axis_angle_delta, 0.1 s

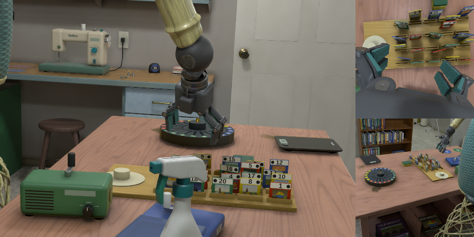R 573 -535 937, 21 37 -90, 65 -74 -15, 112. Base. Camera -16 -1784 1271, 39 90 -21, 92 -39 4

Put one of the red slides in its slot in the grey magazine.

position: 0.0 -0.9 -0.8; rotation: 0.24 -0.66 0.71 4.2
base: 0.0 0.0 0.0
